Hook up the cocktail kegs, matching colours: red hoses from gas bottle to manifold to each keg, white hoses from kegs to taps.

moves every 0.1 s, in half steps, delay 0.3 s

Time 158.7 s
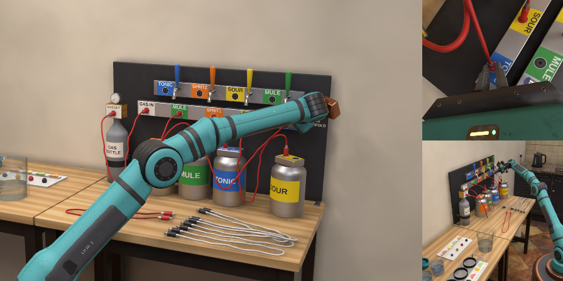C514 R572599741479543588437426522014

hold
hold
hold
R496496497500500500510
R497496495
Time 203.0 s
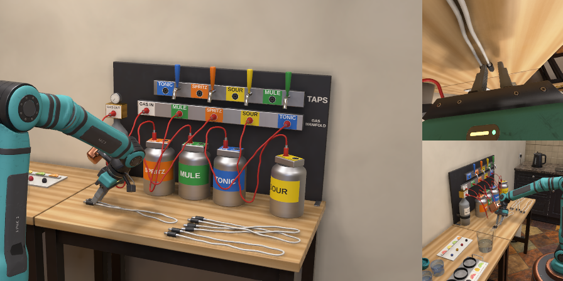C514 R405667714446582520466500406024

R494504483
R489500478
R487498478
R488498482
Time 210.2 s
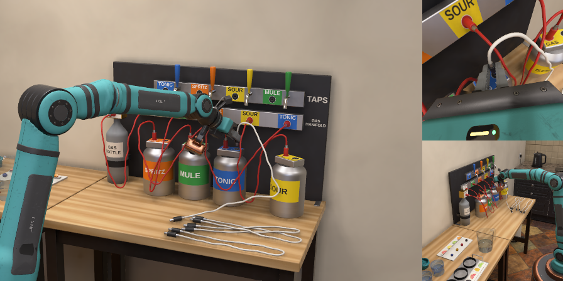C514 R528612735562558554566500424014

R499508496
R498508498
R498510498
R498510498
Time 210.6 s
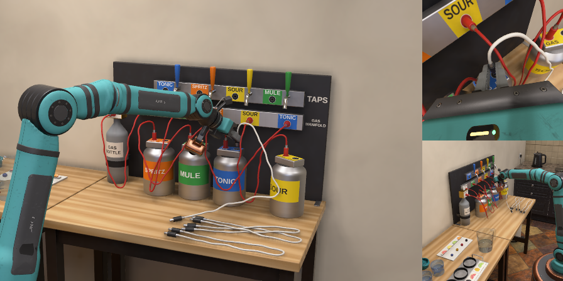C514 R528612735562558553566500424014

R498512498
R498510498
R498506498
hold
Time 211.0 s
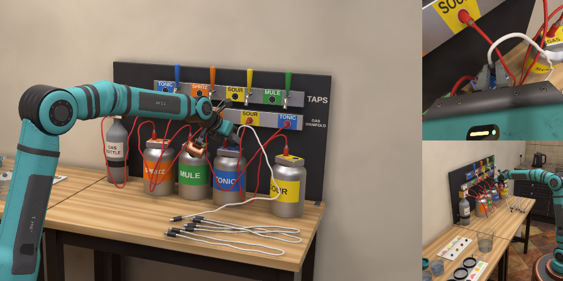C514 R528615735562558553565499424014

hold
R498508498498500502500
R500512500495500503500
R502526500493500507500
R502538502490500511500
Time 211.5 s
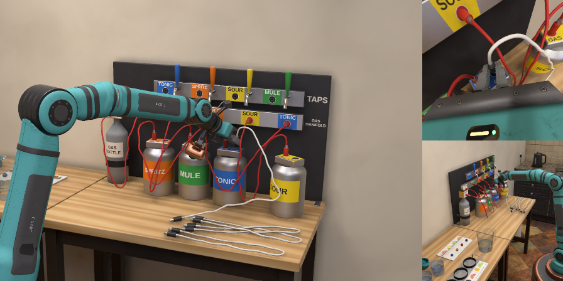C514 R528616735562557553566499425014

R502540502490500511500
R504542503
R502534500495500503500
R502534500498500500500
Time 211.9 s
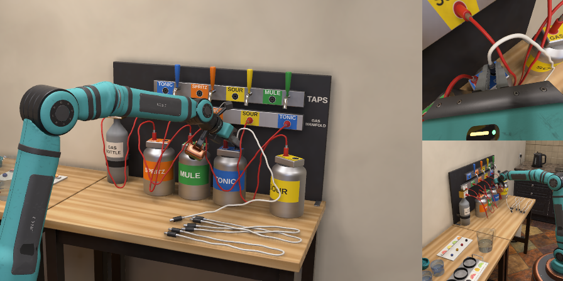C514 R528617735561560552566499425014

R502532500495500503500
hold
R500520500493500505500
R498510498498500500500
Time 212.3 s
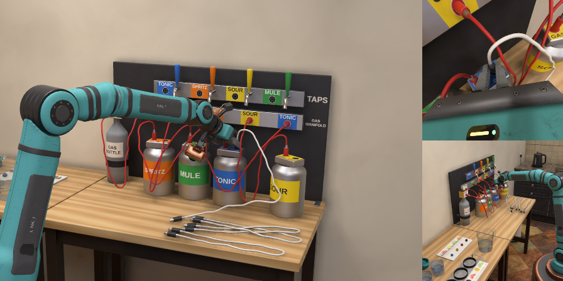C514 R528618735561558553566500425014

R498500498500500498500
R496494497
R496492497500500498500
hold
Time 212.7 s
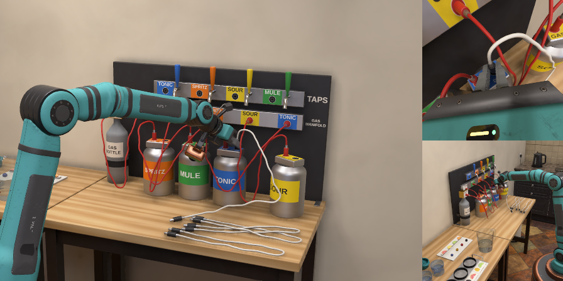C514 R528618735561559553566500425014

hold
hold
R497492495500500498510
hold
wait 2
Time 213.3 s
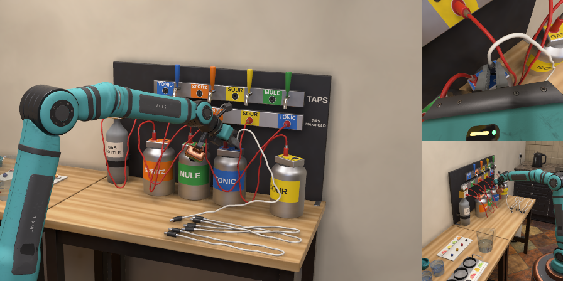C514 R528618735562558553566499425014

R493492493
R478476481
R459460464500500502500
R442450450497502504500
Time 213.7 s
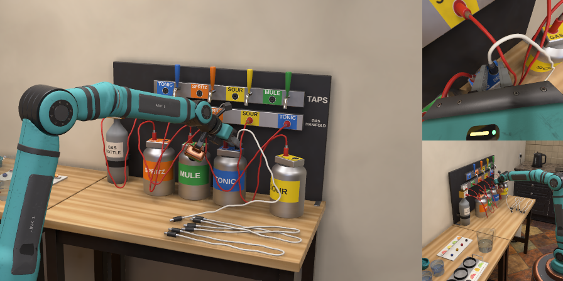C514 R527618735562558553566499425024

R436458441494504511500
R434478436487508520500
R440498439484510530500
R445512444481510536500
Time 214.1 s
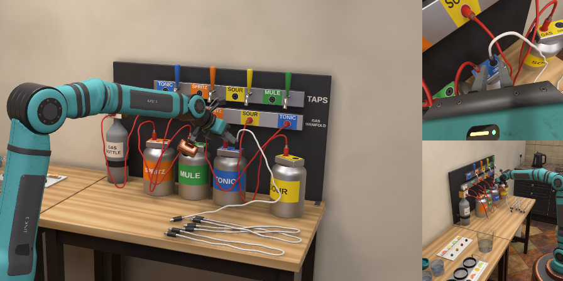C514 R520611729561559552565499424024

R451520449481510538500
R454526451479510537500
R458528454479510537500
R460528456479510537500
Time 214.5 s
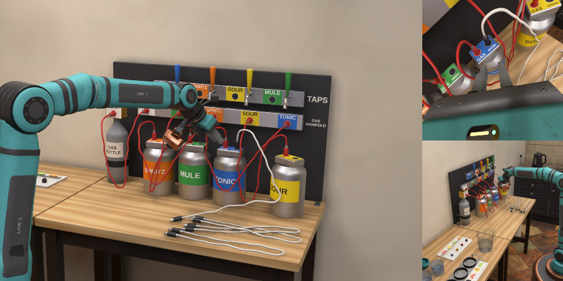C514 R509611718552574543561503421024

R460530456479510537500
R459532458479508537500
R461532458479508537500
R463532461479508535500
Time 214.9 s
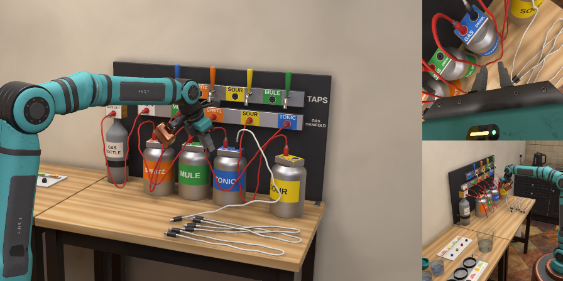C514 R503616711538587531555506417024

R463532461479510535500
R463534461481510538500
R465536461481510538500
R465538463479508537500
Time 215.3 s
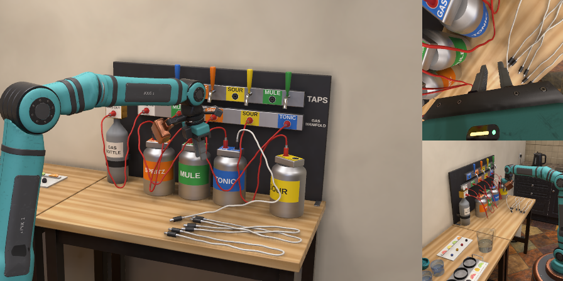C514 R495623703516597517549507413024

R465538465479508537500
R465538465479508537500
R468542465479508537500
R468544465479508537500
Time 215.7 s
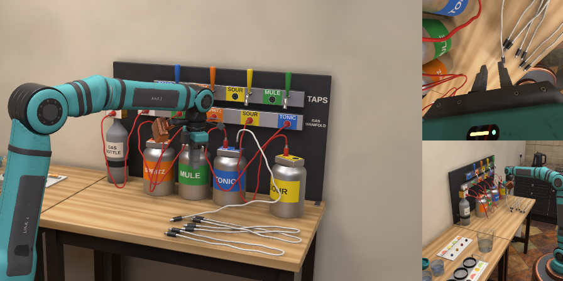C514 R489629697494600504542507409024

R468550467479508537500
R468556467479508535500
R472564472481506532500
R477574477486506526500
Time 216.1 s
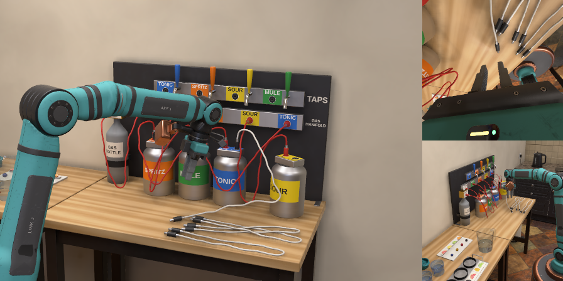C514 R483637691471595493536504407024

R486574484492504517500
R491566491
R497546495
R498524500
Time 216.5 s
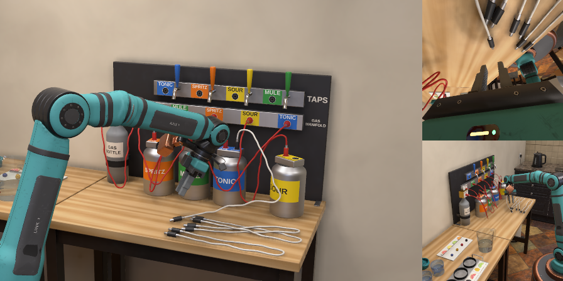C514 R478650686453587485532500405024

hold
hold
R498496498
hold
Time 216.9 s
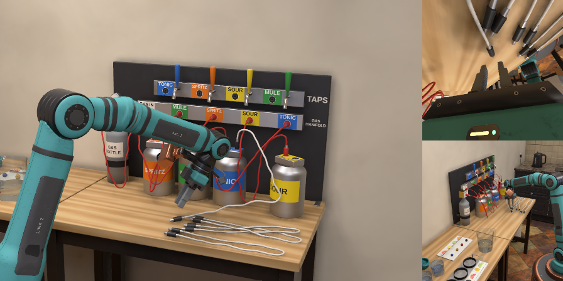C514 R478658686451586484531500405024

R499506496500498498500
R497524494501494496500
R497540494501494496500
R497548495
R498542498
R498534498
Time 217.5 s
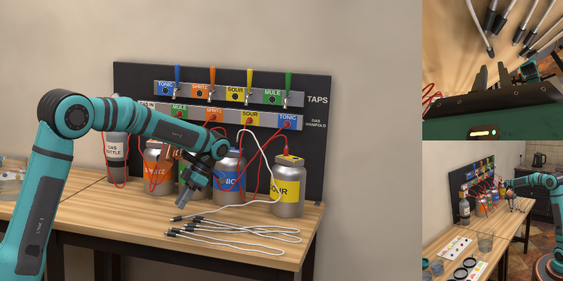C514 R478660685452586483533500405024

R498522498
R500514500
R500506500
hold
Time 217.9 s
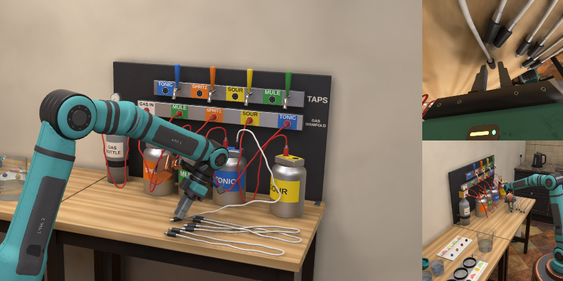C514 R478668685453586482534499406024

hold
hold
R498496498500500500476
hold
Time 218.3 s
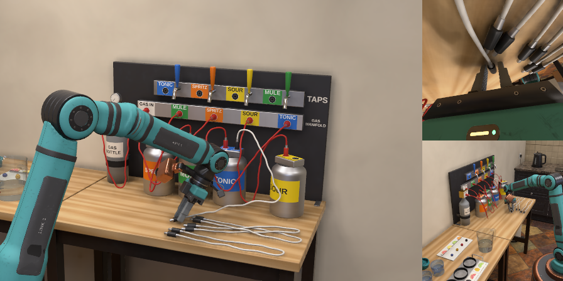C514 R478670685453587483534500406024

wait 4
R498472500
R496446501500502498500
R492420511503512494500
R485410522503524490500
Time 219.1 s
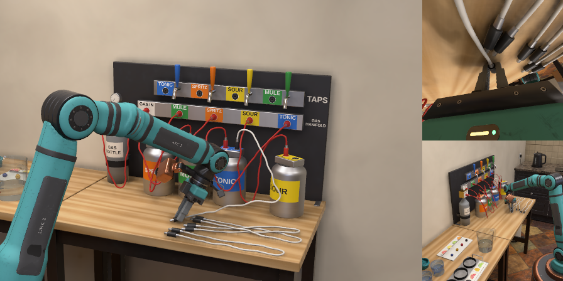C514 R478670685453587483534499406015

R481412536506534489500
R478416541506538487500
R478426545506540487500
R478430545506542487500
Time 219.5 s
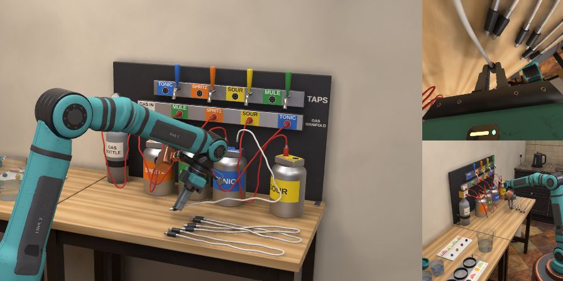C514 R477659687454588486528499404015

R475436547506542489500
R475438547508542489500
R477438547508542489500
R477438547508542487500
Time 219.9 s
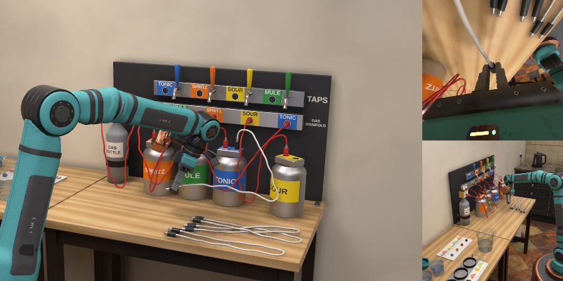C514 R473645695460592499503501400015

R475440547508542487500
R475442549508542489500
R477442549508542489500
R479442550510542489500
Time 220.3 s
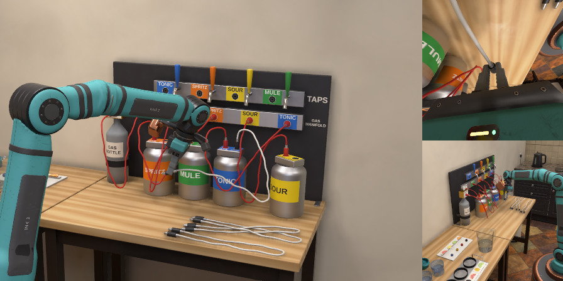C514 R470635703467594511480504402015

R477442549510542489500
R475442547510542489500
R477442547510542489500
R479444548511542491500
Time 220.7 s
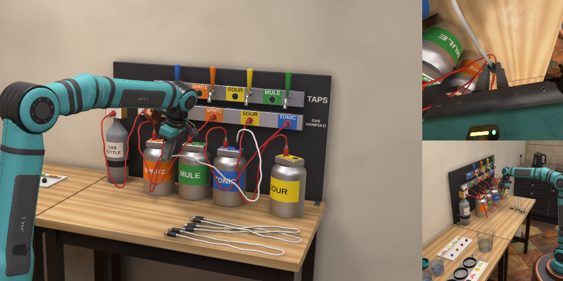C514 R466624713480595523453511413015

R479444550511542491500
R477444549511542491500
R477444549512542489500
R477444549513542492500
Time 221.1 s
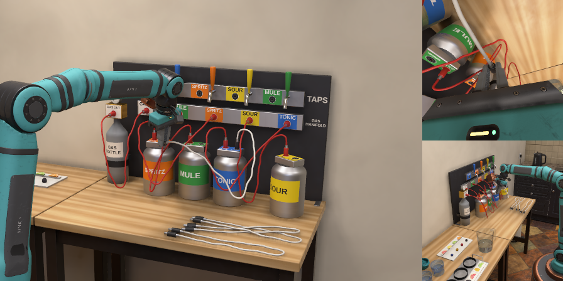C514 R462614722493595532432519429015

R479446550515542492500
R481444550515542492500
R481446552515540492500
R483446552515540492500
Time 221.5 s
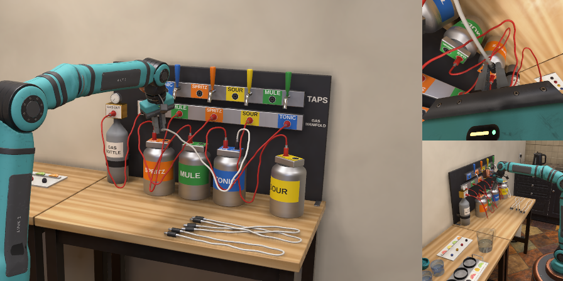C514 R458605732508592538417527451015

R483448552517540492500
R482448554517540492500
R484450556519540493500
R487450561519540495500
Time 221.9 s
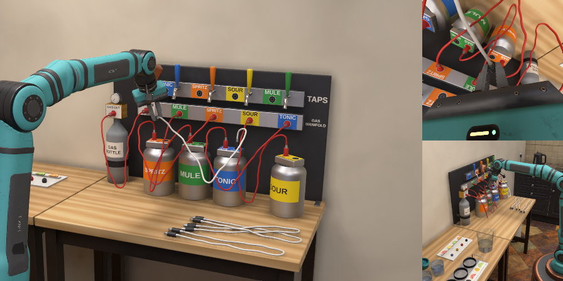C514 R456596740520588542410533473015

R491452567519540493500
R496452574519538493500
R503460583517532494500
R508468586513524496500
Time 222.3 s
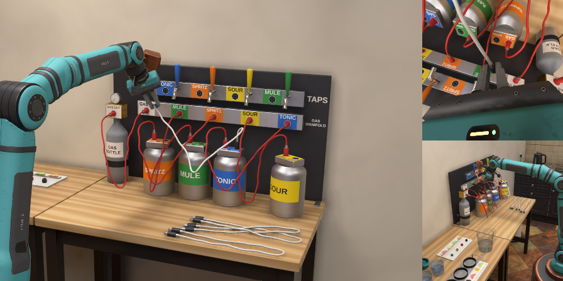C514 R453587752536582544408539504015

R516482577508514497500
R516492561
R511496536
hold
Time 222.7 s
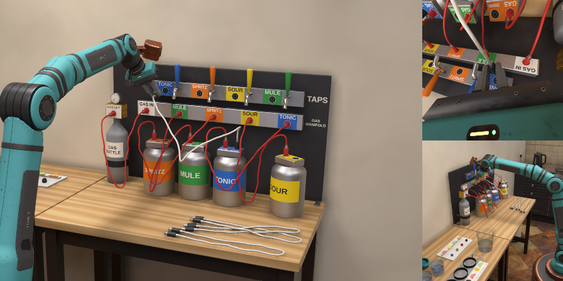C514 R453580764547577544412540525015

hold
hold
hold
hold
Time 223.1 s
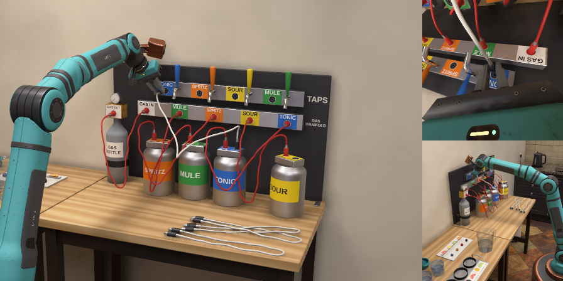C514 R456579775550575543413540530015

hold
hold
R500496500502500498500
R503496505504502499500
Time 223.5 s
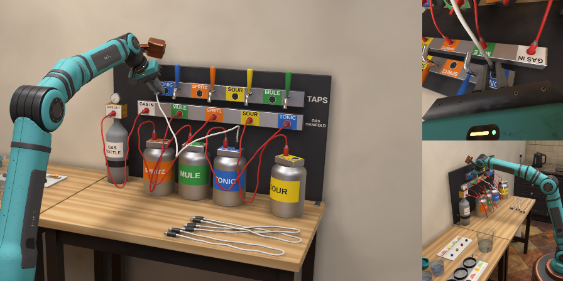C514 R456579775550575544413540530015

R503496506504502499500
R503496508
R503496510
R502496512
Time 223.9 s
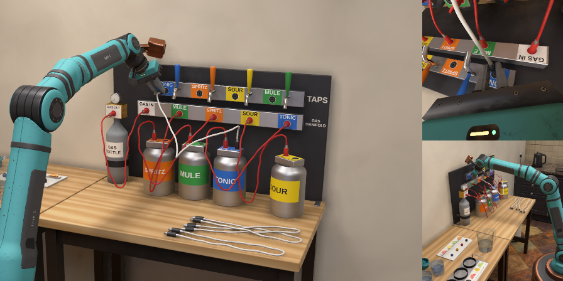C514 R456579776551574544414540531015

R504498515
R504500517502498498500
R507504523506496497500
R510506528509496495500
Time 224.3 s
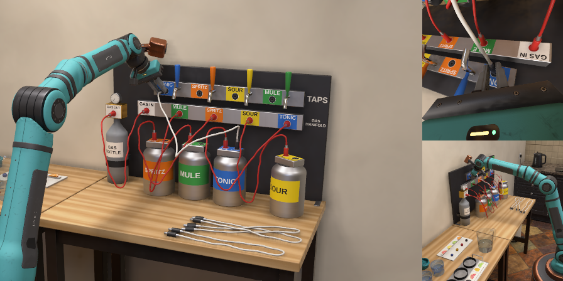C514 R457579778551574545414540531015

R509506525508496497500
R509506525
R505506519502500500500
R505504519500500500500
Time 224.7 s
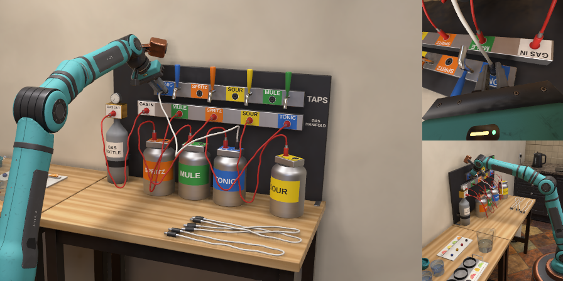C514 R458579780551572547414541531015

R506506517
R506506517506496499500
R505504511506498499500
R501500504502500500500
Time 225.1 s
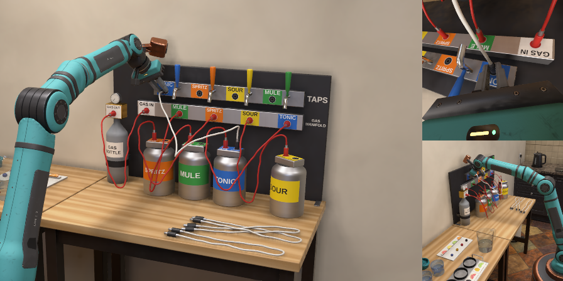C514 R458579781551573545414541531015

R500498500500500500500
R499496496498500502500
hold
hold
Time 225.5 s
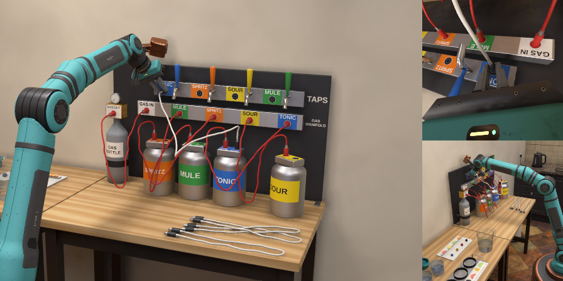C514 R458579781551573545414541531015

hold
R499496496500502500510
hold
R495494495
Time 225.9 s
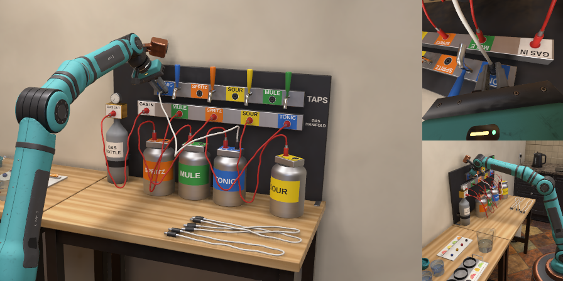C514 R458579781551574545414541531015

R484480488
R471460476
R461440458500496500500
R459434444498492502500
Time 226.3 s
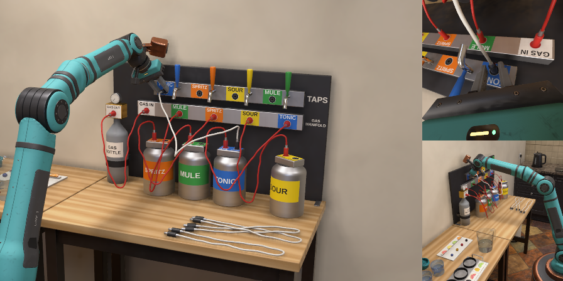C514 R458579781551574544414541531025

R474452428493482507500
R493478416488472511500
R514504413486466514500
R526520417486464514500
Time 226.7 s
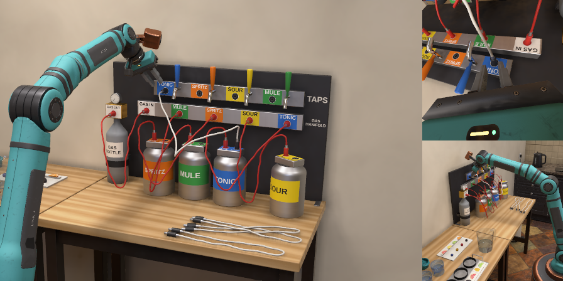C514 R452570775550574545413540529025

R533532422486462514500
R537540422488462514500
R541544423488460514500
R541548423490460515500
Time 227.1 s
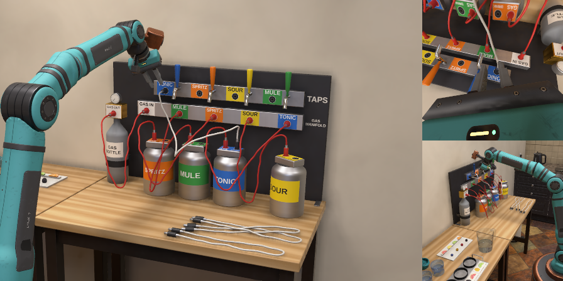C514 R454570758533582547406535506025

R545552425490460515500
R545554423492462515500
R545556423494462513500
R545560423494460513500
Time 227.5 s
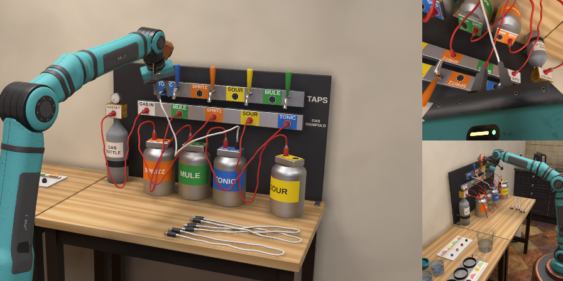C514 R462579745514587547405526480025

R547562424496460514500
R549564424496460516500
R549566422498460516500
R547568422498460514500
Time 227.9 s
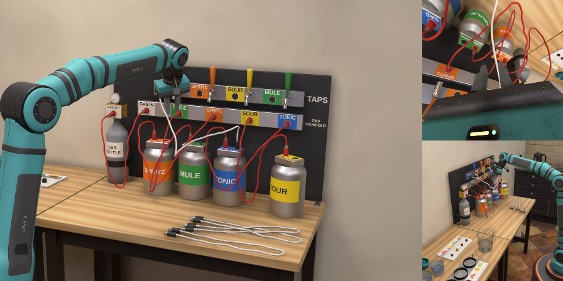C514 R470590731495589545412517457025

R547572424500460514500
R549574426500460516500
R549578426500460516500
R549580426500462516500
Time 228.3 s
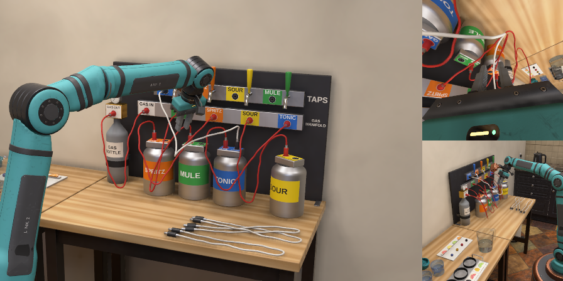C514 R479602717476588541424509436025

R546584428502462516500
R546586432502462516500
R545590436504464517500
R541592439504466517500
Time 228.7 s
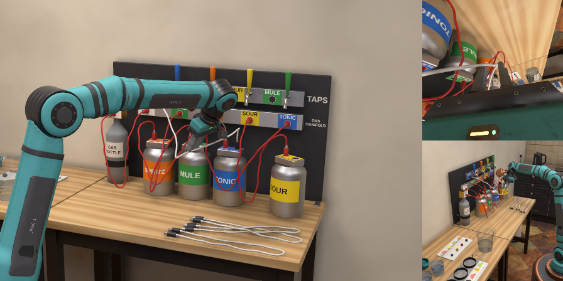C514 R488617704458584533442503419025

R538596443504468515500
R533598448502472512500
R531602454499478508500
R528606455495484505500
